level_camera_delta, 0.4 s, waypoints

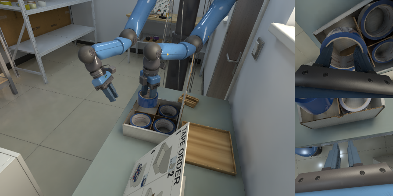R -126 504 685, 48 87 -13, -26 0 -97, 22. L 38 494 698, 0 100 0, 58 0 -82, 51. Base. Camera 607, 4 59 81, 100 -7 0

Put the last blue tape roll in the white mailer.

R500500500500500500500 L500526500500500500503 B500500500
